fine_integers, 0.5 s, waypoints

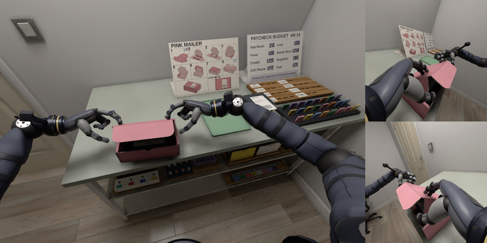R 504 -67 950, -32 80 -51, 82 50 26, 59, tips 15 10 124, 24 84 125, 6 85 125, -10 40 66, -21 39 59. L 514 153 950, -39 -77 -51, -78 56 -26, 60, tips 15 -10 124, 24 -84 126, 6 -85 125, -10 -40 66, -21 -39 59. Base. Head -12 45. Camera 130 -16 1330, 70 -14 -70, -20 -98 0
50401,-6674,95042,-9462,-20258,-8664,5911,1507,1010,12423,2379,8371,12529,646,8470,12490,-978,4037,6614,-2103,3877,5943,51446,15268,95009,8633,-20469,8236,5956,1518,-973,12447,2359,-8391,12552,604,-8467,12521,-970,-4019,6583,-2123,-3902,5927,0,0,0,-2013,7785

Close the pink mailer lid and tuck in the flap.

50204,-6675,96350,-10813,-17161,-6526,6603,1501,644,12423,2382,8761,12530,652,8747,12568,-985,4048,6548,-2079,3870,5946,51290,15251,96296,10133,-17535,5966,6626,1521,-632,12448,2361,-8732,12553,631,-8774,12585,-977,-4033,6565,-2109,-3901,5956,-4,0,-1,-2010,7788
